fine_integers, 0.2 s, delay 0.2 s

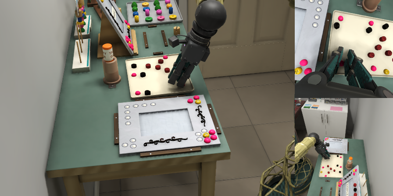R 560 12 851, 42 6 -91, 15 -99 0, 16. Camera 409 1018 1510, 20 -79 -58, -98 -20 -6
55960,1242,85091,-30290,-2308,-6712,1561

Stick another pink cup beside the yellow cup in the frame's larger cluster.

55952,1263,86018,-30295,-2315,-6720,1322
